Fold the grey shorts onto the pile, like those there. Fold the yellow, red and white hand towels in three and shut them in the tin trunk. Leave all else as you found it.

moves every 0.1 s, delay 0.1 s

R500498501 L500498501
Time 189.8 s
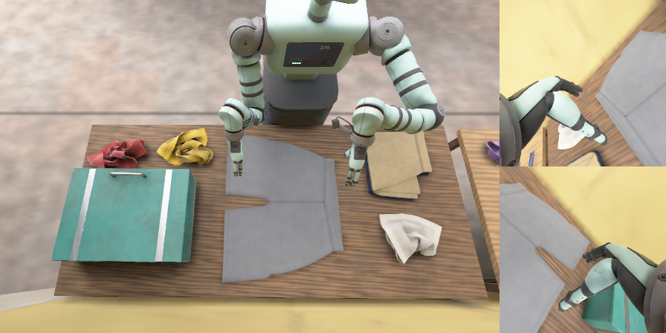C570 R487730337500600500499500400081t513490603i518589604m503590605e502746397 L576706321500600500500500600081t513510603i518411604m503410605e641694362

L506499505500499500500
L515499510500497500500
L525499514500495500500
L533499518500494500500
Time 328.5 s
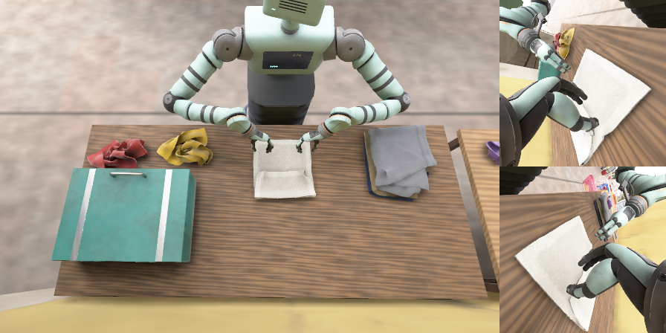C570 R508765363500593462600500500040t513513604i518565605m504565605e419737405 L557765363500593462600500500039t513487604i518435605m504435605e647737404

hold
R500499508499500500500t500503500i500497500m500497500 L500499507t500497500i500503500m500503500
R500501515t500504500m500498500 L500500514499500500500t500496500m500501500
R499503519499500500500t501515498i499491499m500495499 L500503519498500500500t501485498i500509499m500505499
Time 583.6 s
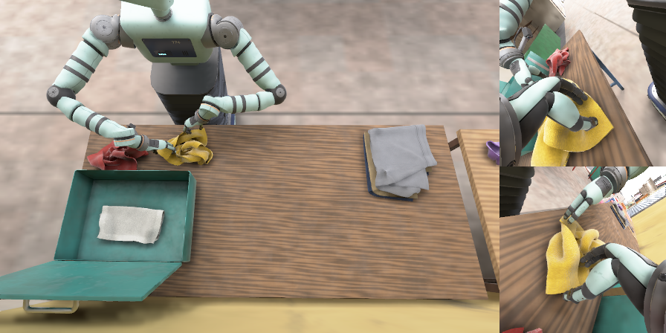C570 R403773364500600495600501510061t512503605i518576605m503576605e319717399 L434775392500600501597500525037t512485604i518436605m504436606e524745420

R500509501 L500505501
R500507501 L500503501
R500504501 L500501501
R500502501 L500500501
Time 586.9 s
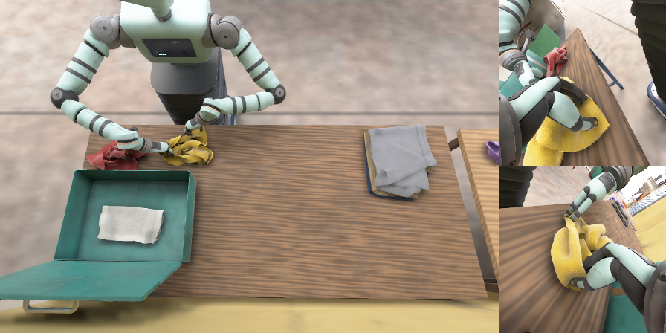C570 R403777364500600495600501510005t512527606i519543606m504544606e320719399 L434778392500600501597500525037t512485604i518436605m504436606e524747421

Rm500494500
Rt501511497i499494497m500498498
Rt502524492i498486494m500494496
Rt504536483i496479488m501491493
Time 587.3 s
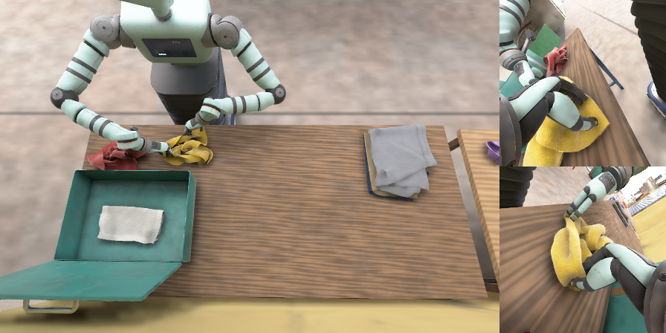C570 R403777364500600495600501510003t512526605i518541605m503542605e320719399 L434778392500600501597500525037t512485604i518436605m504436606e524747421

Rt505538480i497477486m501488493
Rm502489493
hold
R499499502
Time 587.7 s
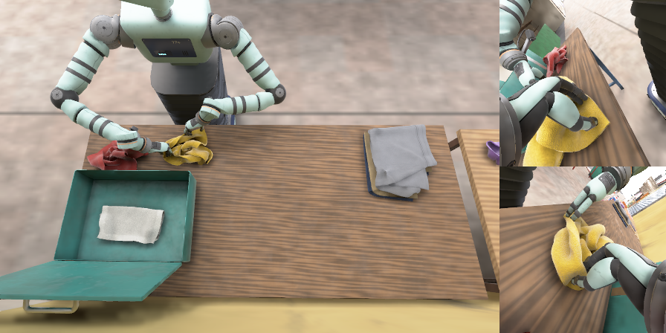C570 R403777364500600495600501510000t513529605i518542605m503542605e320719399 L434778392500600501597500525037t512485604i518436605m504436606e524747421

hold
R500498502
hold
R500499502
R500499502
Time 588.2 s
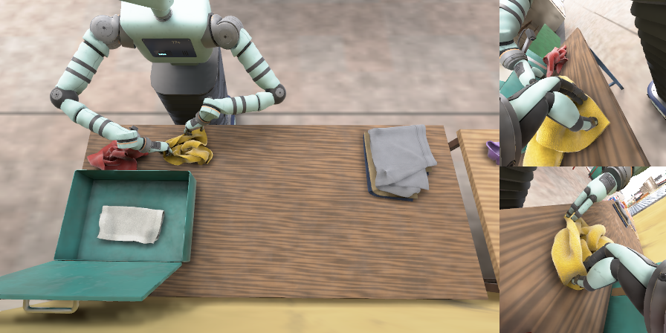C570 R403777364500600495600501510000t513529605i518542605m503542605e319719399 L434778392500600501597500525037t512485604i518436605m504436606e524747421

hold
R500498502
hold
hold
R500499502
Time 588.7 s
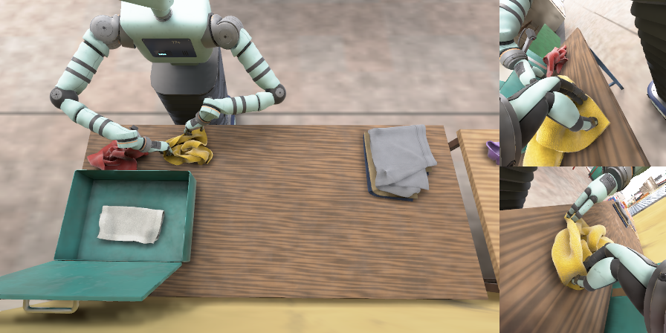C570 R403777365500600495600501510000t513529605i518542605m503542605e319719399 L434778392500600501597500525037t512485604i518436605m504436606e524747421

hold
hold
R499498502
hold
hold
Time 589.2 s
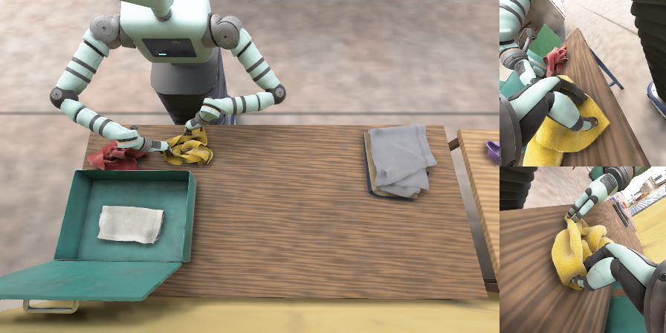C570 R403777365500600495600501510000t513529605i518542605m503542605e319719399 L434778392500600501597500525037t512485604i518436605m504436606e524747421

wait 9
L500499501
L500500501
hold
L500500501
L500500501
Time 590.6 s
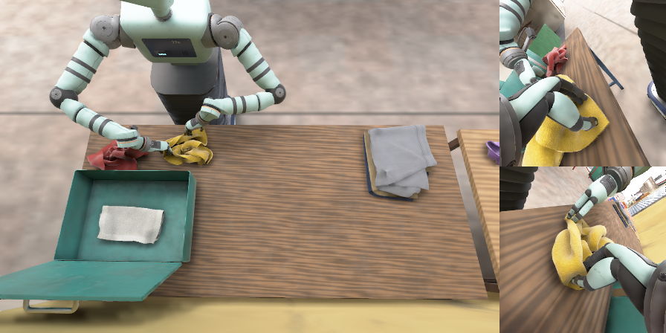C570 R403777365500600495600501510000t513529605i518542605m503542605e319719399 L434778392500600501597500525037t512485604i518436605m504436606e524747422

L500500501
hold
L499500501
hold
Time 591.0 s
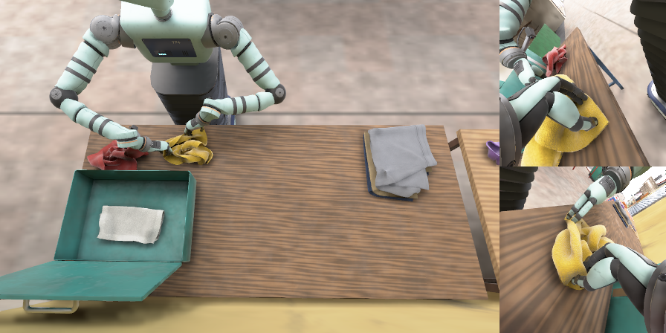C570 R403777365500600495600501510000t513529605i518542605m503542605e319719399 L434779392500600501597500525037t512485604i518436605m504436606e524747422

hold
L500499501
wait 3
L500500501m500500499
L500501501
hold
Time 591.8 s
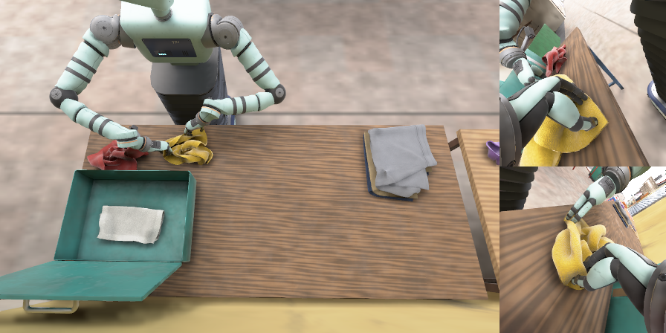C570 R403777365500600495600501510000t513529605i518542605m503542605e319719399 L434779392500600501597500525037t512485604i518436605m504436605e524747422

Lt501500500i500499500
hold
L500500501m500500501
Lt501501501
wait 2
Lt500495500i500505500m500505500
L499501501t500494500
L498501500i500505500m500505500
Lt500494500i500505500m500505500
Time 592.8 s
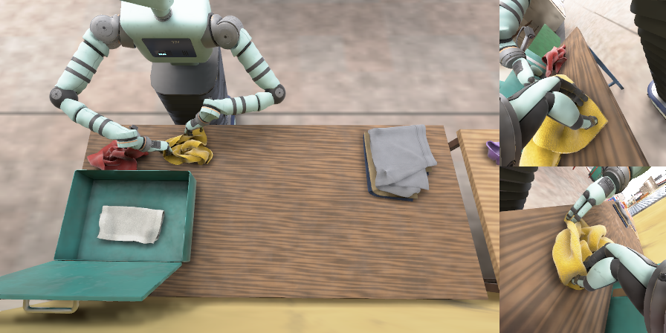C570 R403777365500600495600501510000t513529605i518542605m503542605e319719399 L434779392500600501597500525030t512482605i518440605m504440605e524747422

L498500500t500494500i500505500m500505500
Lt500494500i500505500m500505500
L498501500t500494500i500506500m500505500
Lt500493499i500506500m500505500
